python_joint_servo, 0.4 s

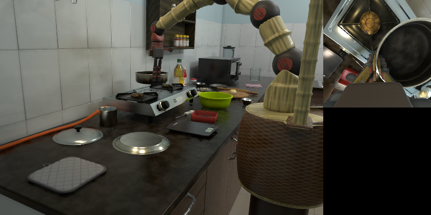R joints 14 32 19 66 -2 59 -58, 734 -187 210, 4 -4 -100, 70 -71 6, 3. Torso joints 256. Base. Camera 7 1172 425, 44 -87 -25, -89 -46 2
arm.servo_j([0.250, 0.564, 0.324, 1.158, -0.034, 1.036, -1.010])
arm.gripper.move(0.003)
torso.move(0.256)
base.move(0.000, 0.000, 0.000)

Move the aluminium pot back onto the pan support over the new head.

arm.servo_j([0.098, 0.511, 0.352, 1.222, -0.047, 0.998, -0.851])
arm.gripper.move(0.000)
torso.move(0.260)
